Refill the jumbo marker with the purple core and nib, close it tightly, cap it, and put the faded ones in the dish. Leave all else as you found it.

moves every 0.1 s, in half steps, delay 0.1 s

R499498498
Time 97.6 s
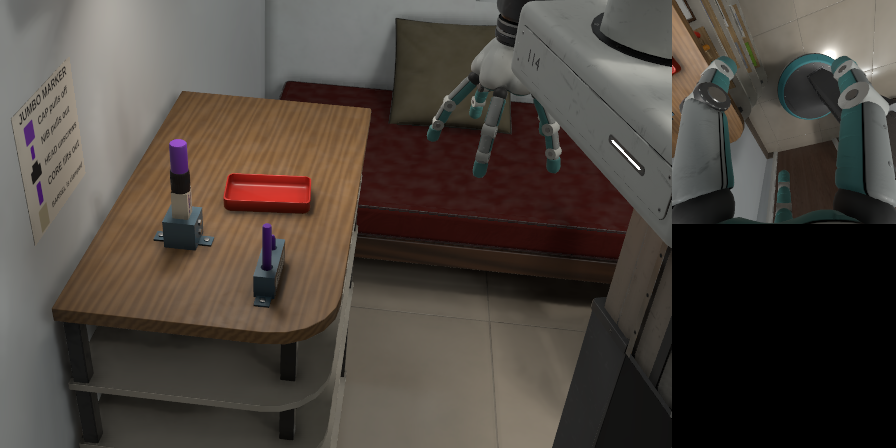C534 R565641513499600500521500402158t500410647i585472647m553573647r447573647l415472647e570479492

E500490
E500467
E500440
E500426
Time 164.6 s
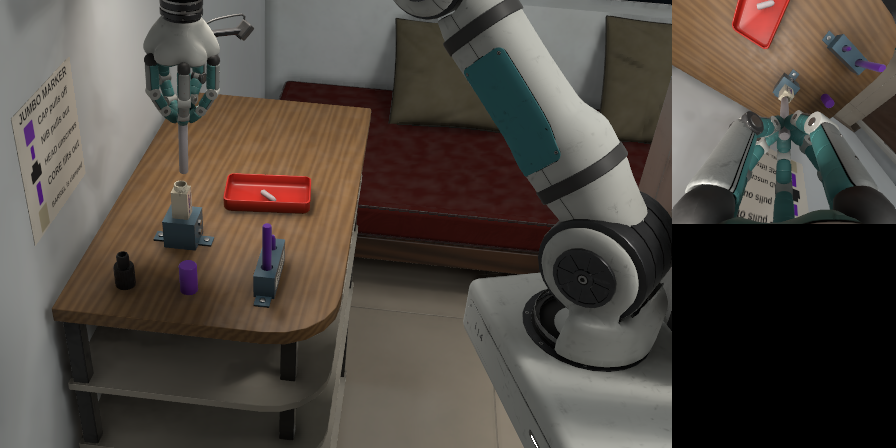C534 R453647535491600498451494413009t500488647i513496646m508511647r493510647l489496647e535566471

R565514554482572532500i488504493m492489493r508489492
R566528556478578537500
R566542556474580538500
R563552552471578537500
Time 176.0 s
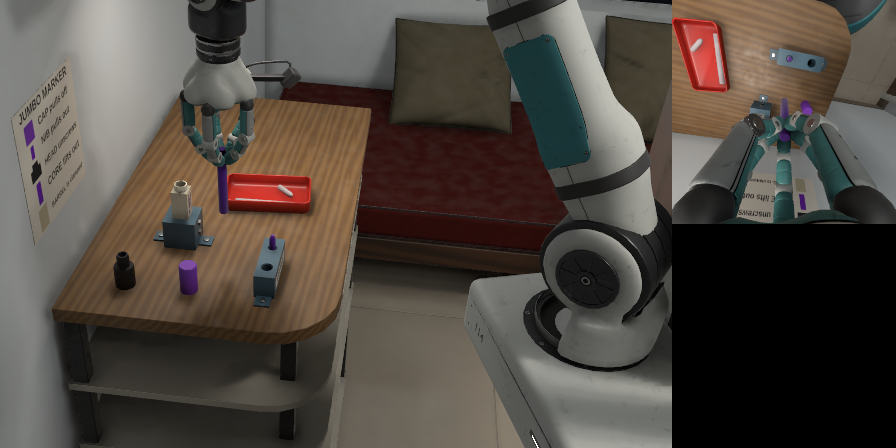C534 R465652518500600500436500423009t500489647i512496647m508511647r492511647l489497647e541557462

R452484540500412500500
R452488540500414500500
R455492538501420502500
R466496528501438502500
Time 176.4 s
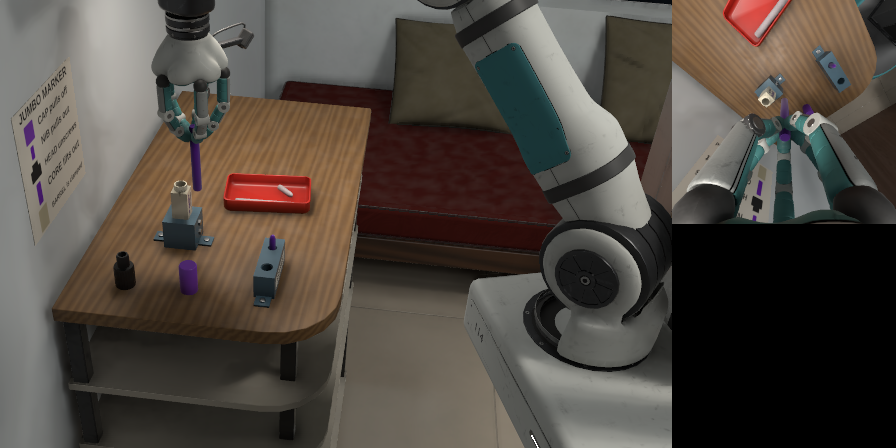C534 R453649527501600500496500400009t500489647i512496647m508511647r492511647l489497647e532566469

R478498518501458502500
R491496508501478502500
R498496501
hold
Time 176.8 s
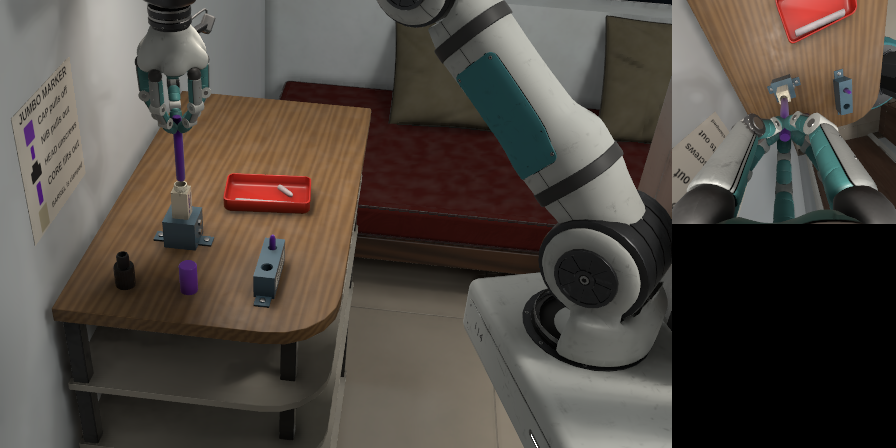C534 R449649531500600500523500403009t500489647i512496647m508511647r492511647l489497647e529570471

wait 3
R503496498
hold
Ri488505493r508488492
R503498498
hold
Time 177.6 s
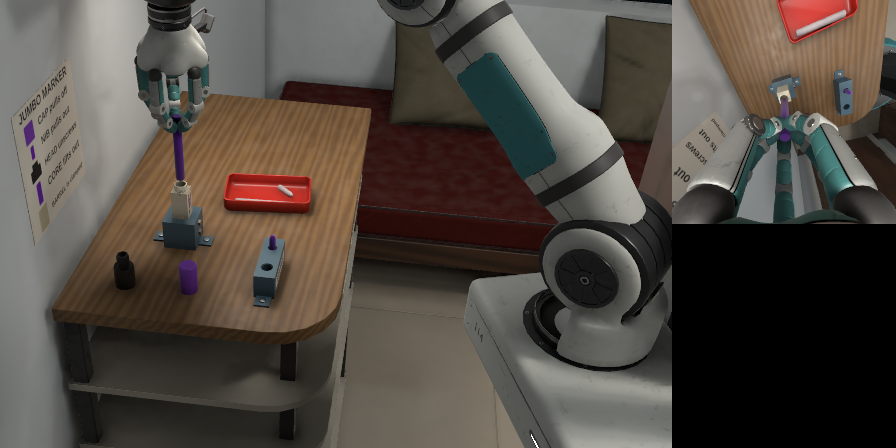C534 R449649531500600500523500403009t500489647i512497647m508511647r492511647l489497647e530569471

hold
R502504499
R501514497500498500500
R501522497
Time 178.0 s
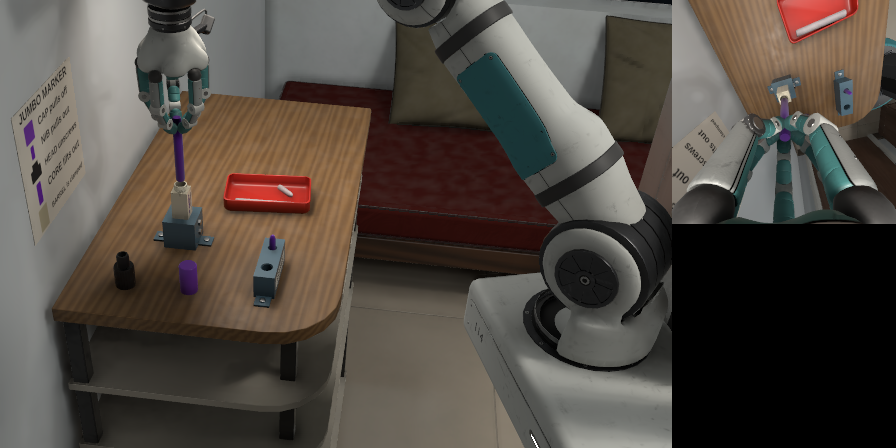C534 R449650531500600500523500403009t500489647i512497647m508511647r492511647l489497647e529570471

R502526499
R503534498
R503544498
R502550499
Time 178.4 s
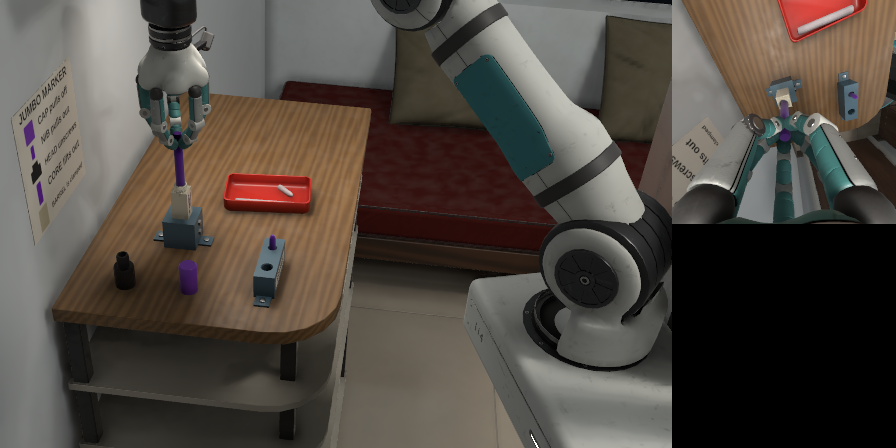C534 R449659531500600500524500403009t500489647i512497647m508511647r492511647l489497647e528571472

R502550499
R502548499
R503546498
R503536498
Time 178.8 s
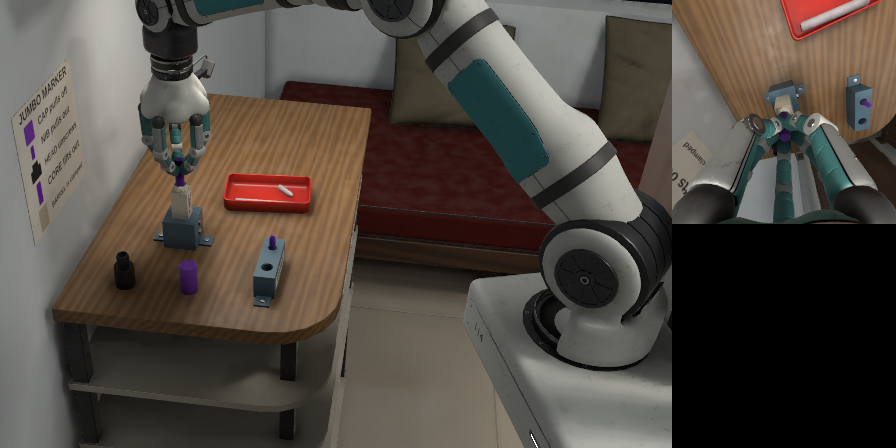C534 R449670531500600500524500403009t500489647i512497647m508511647r492511647l489497647e526574473

R503522498
R502508499
hold
hold
Rt500507496i491503494m493492495r506491494l510503494
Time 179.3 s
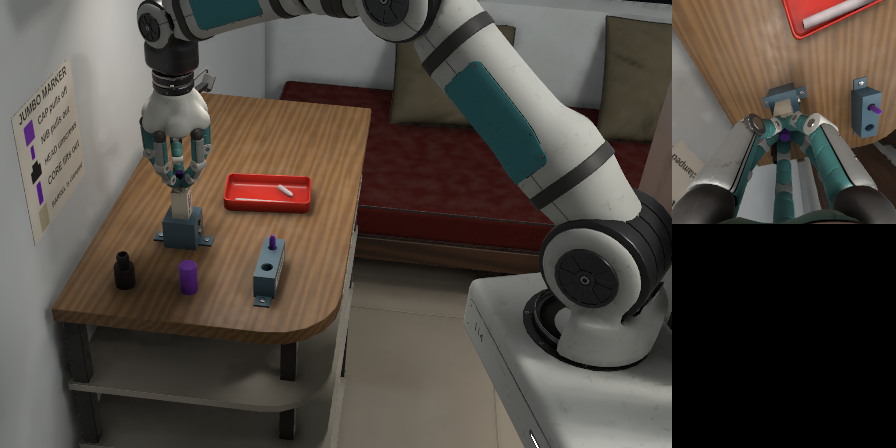C534 R449673531500600500524500403011t500488647i513496647m508511647r492511647l488496647e525575474

Rt500502498i497501498m498497498r502497498l503501498
Rt500499500i501500500m501500500r500501500l499500500
Rm501501500
Ri501500500r500501500
Rt500499500m500501500r499501500l499500500
Rt500497500i503499500m501502500r498502500l497499500
Rt500492499i506498499m504506499r496505499l493497499
Rt500491499i508497499m505507499r496506499l492497499
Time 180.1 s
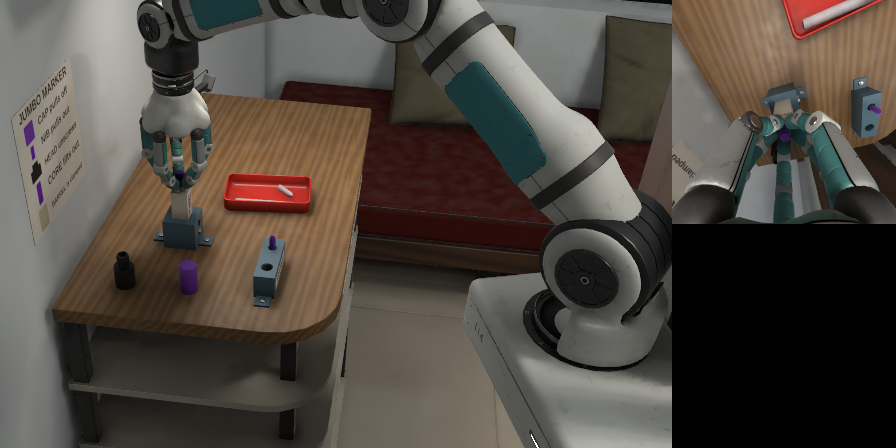C534 R449673531500600500524500403016t500485647i515496647m510513647r490513647l486496647e525575474

Rt500494500i505498500m503504500r497504500
Rr499502500l497499500
hold
Rm499499500
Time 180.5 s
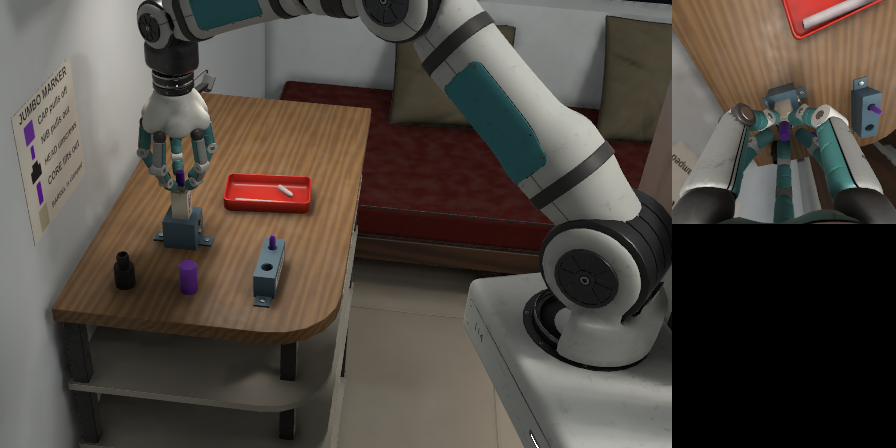C534 R449673531500600500524500403029t500478647i521493646m514518647r487518646l479493646e525575474

hold
hold
R503480498
R503462498t500499500i501499500m501501500r499501500l498500500
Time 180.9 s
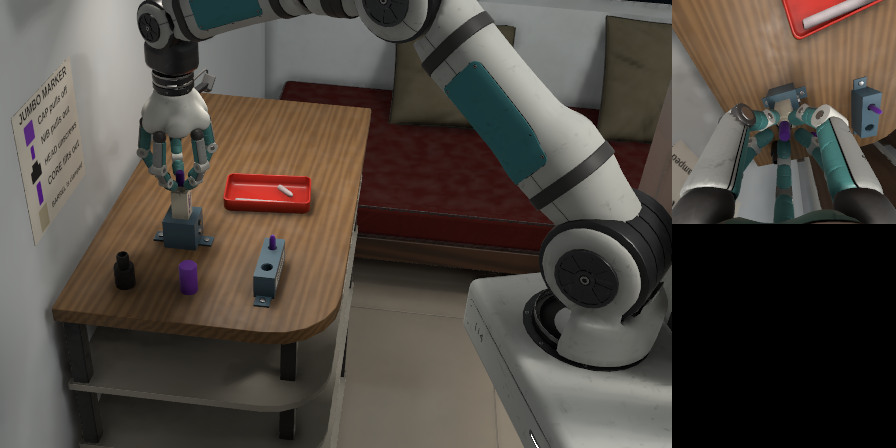C534 R449672531500600500524500403028t500478647i521493646m513518647r487518646l479493646e526575473

R501454497t500495500i505498500m503504500r497504500l495498500
R499458494t500492500i508497500m505507500r495507500l492497500
R491470482500490500500t500492499i508497500m505507500r495507500l492497500
R484486467500480500500
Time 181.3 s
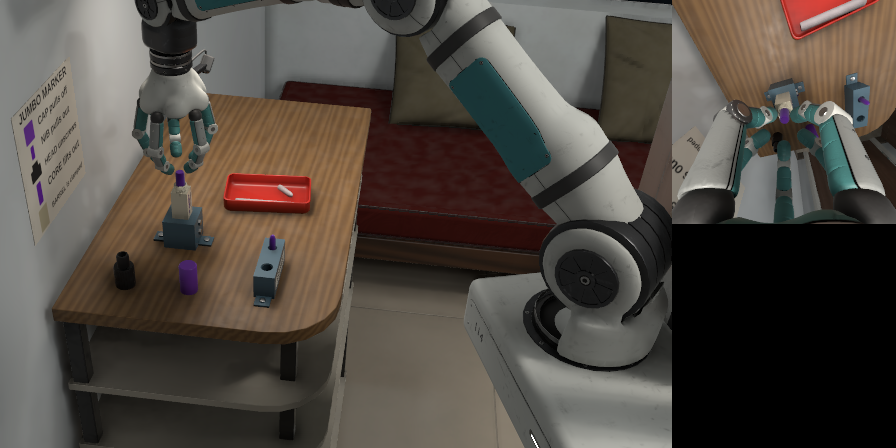C534 R448664529500600500526500404042t500470647i527491646m517523647r483523646l472491646e527572472

R476504451500472500500
R470520441500462500500t500499500
R465536432500454500500
R462550427500450500500
